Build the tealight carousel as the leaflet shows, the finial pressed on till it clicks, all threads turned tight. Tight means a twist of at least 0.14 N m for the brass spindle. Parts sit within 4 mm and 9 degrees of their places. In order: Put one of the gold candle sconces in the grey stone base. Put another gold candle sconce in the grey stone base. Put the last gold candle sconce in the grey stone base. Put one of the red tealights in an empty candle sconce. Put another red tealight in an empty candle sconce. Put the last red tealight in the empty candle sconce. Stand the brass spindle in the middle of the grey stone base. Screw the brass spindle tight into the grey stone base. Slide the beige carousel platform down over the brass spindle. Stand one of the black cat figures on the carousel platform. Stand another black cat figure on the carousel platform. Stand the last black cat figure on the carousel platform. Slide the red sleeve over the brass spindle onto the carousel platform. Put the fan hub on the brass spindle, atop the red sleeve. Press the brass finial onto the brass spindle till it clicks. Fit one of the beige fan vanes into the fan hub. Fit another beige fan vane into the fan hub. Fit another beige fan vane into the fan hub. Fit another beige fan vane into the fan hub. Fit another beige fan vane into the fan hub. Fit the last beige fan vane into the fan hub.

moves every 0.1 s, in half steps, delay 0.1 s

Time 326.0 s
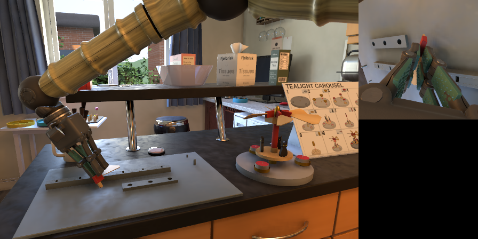C512 R446563386555584501417554513007e520462368

R576430524494482511500
R591432529492476514500
R597434529492474514500
R597436529494474513500
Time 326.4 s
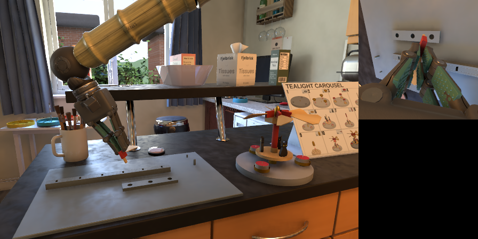C512 R463548392546589505411546498007e539443378

R598438530494474511500
R599438532494474511500e631440533
R600442532496472512500
R602444531498472511500
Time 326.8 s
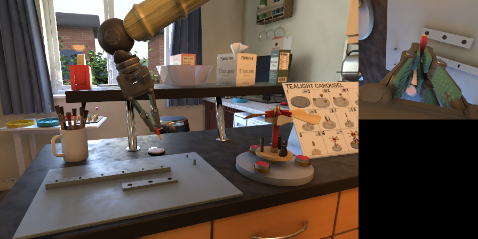C512 R484535399535593510410537478007e568428386

R605450532498472511500
R606456534498472511500
R608462535499472509500
R608466535501472508500
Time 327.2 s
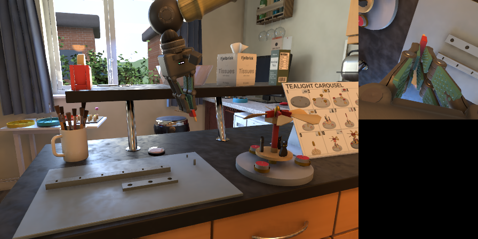C512 R507525406523596515413527458007e600421392

R610470534501472508500
R610476534502472510500
R613484535504472509500
R613488535505472507500
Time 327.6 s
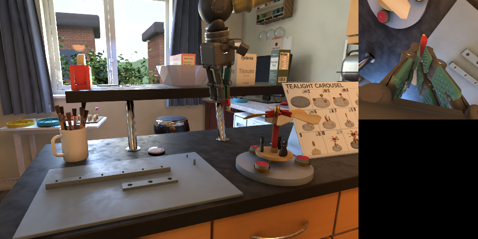C512 R531519413511597519422521440007e635425393

R610490534505474507500
R605490532505476507500
R596498531506476504500
R586508527506480504500
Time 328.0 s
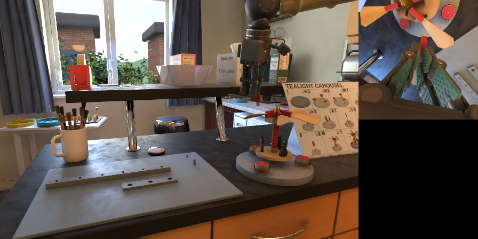C512 R555517421500597524435518426007e669441390

R552520518505488502500
R520530507e525556503
R501526502
R495516498
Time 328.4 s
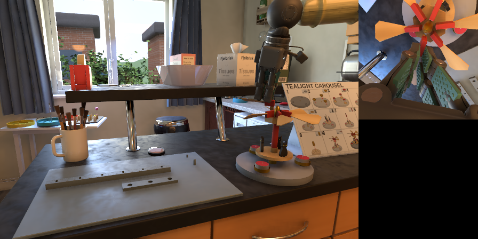C512 R565522424496597526440518422007e685458387

R497502497
hold
hold
hold
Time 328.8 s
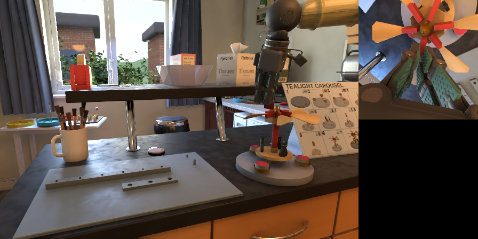C512 R564523424497596526440519422007e685459388

R500500500
hold
R498496494
R496496495
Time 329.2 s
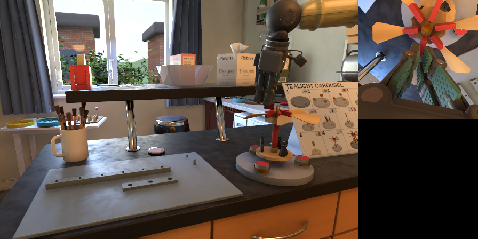C512 R565523424496596526440519422007e685460388

R497498497
hold
R499498498
hold
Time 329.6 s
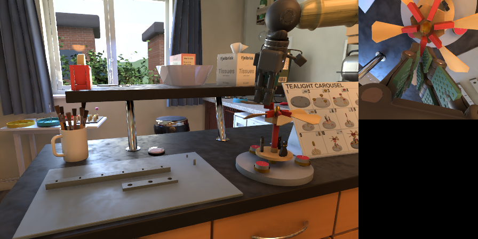C512 R564523424497596526440519422007e684459388

hold
R500506504499508496500
R499512509500514494500
R498512505500510496500
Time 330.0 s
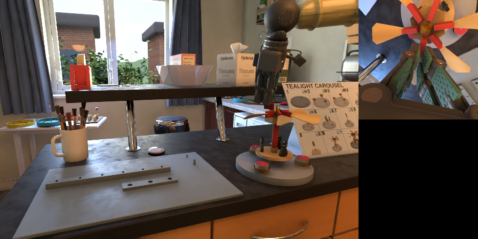C512 R564524424499597526438519424007e683458388

R497510499
R499506496
R499502496498500501500
R500502500492500507500
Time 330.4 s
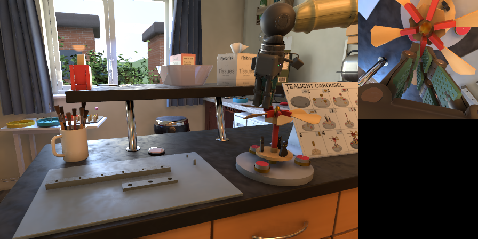C512 R564526424501597526436520426007e681456389

R504502505484500515500
R510502509478500520500
R511506511478500520500
R505504507486500514500
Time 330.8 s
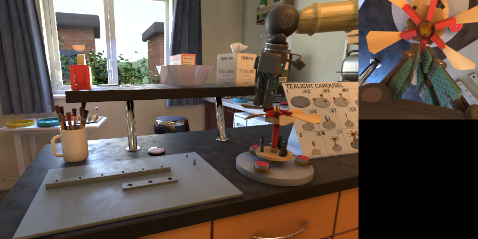C512 R565526426490599513434503425007e686463388

hold
hold
hold
hold
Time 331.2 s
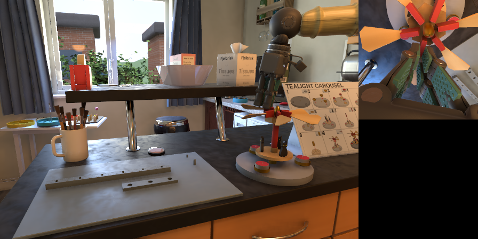C512 R566527427486599509434498425007e689467387

hold
R503502501
R503504503
hold
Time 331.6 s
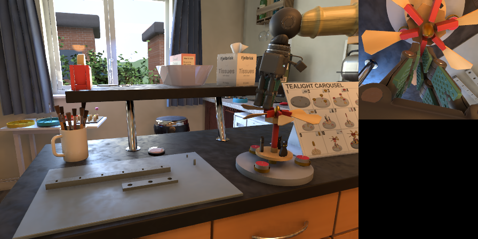C512 R566527427486599509434498425007e689468387

hold
hold
hold
R499502498
R499506496500502500500
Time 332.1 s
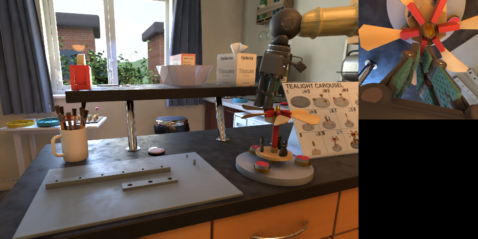C512 R566527427486599509434498425007e689468387

R499508496
R497506497
R497502499
hold
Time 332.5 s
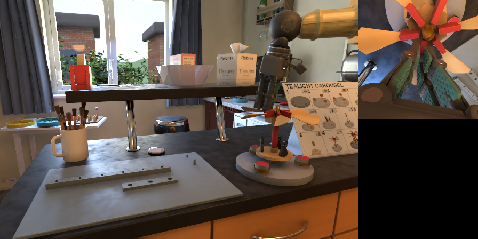C512 R566529426486599509434498425007e689468387

hold
hold
R499500496
hold
hold
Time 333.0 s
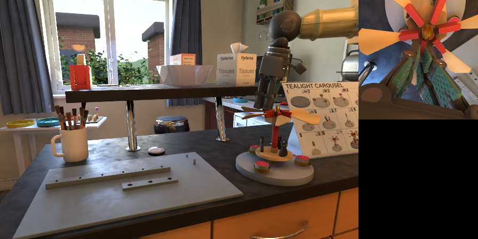C512 R566529426486599509434498425007e689468387

hold
hold
R497500499500500500510
R497500499500500500505
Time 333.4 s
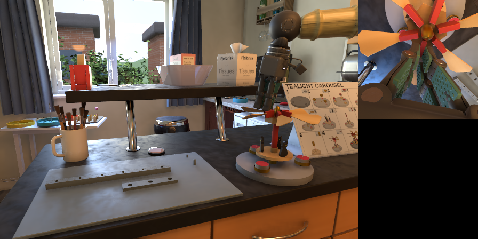C512 R566529426486599509434498425008e689468387

hold
hold
R499494498
R499478498
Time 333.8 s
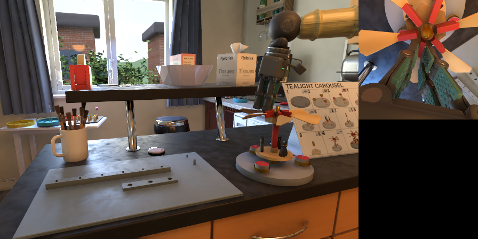C512 R566529426486599509434498425012e689468387

R499456498500500500540
R501430497500500500540
R502418499499500498540e496486500
R500430500499500498540e493492503
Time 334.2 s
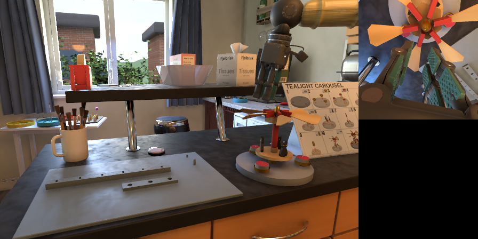C512 R566517426486599509434498425039e689466386

R498454501500500500540e494496502
R497476499500500500540e498496501
R499492498500500500530
hold
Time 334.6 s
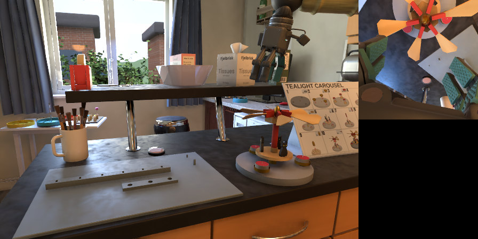C512 R566509426486599509434498425107e688465387

hold
hold
hold
hold
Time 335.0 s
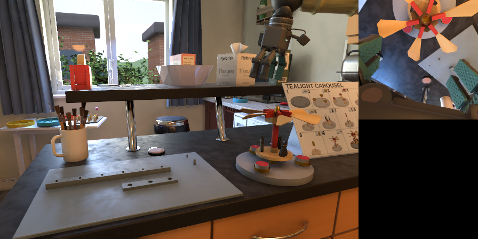C512 R566509427486599509433498425112e688465387

hold
hold
hold
hold
